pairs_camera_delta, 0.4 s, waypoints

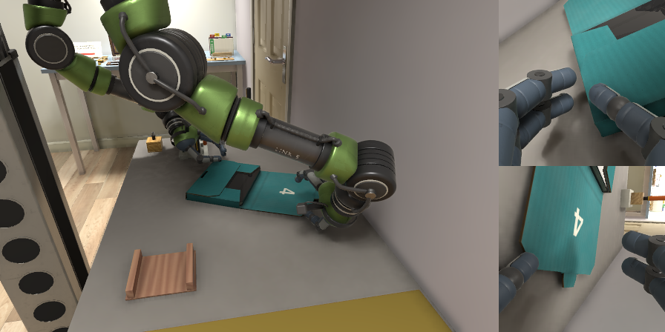R 130 67 714, -32 -5 95, -16 -98 -10, 66, tips 0 -44 145, 12 39 146, -12 40 146. L -91 -36 949, 88 45 -12, -45 75 -48, 11, tips 0 14 145, 12 -13 147, -12 -13 147. Base. Camera 453, -1 -88 -47

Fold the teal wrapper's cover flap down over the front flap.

R: position x=-3 y=-4 z=+1 rotation rx=+0.5 ry=-0.3 rz=+0.4 grip=-5 thumb thumb_x=+0 thumb_y=+6 thumb_z=+0 index index_x=+0 index_y=+0 index_z=+0 middle middle_x=+0 middle_y=+0 middle_z=+0 | L: position x=-1 y=+9 z=+2 rotation rx=+0.6 ry=-0.3 rz=+0.5 grip=+17 thumb thumb_x=+0 thumb_y=+18 thumb_z=+4 index index_x=+0 index_y=+0 index_z=+0 middle middle_x=+0 middle_y=+0 middle_z=+0 | base forward=+0 left=+0 turn_left=+0.0
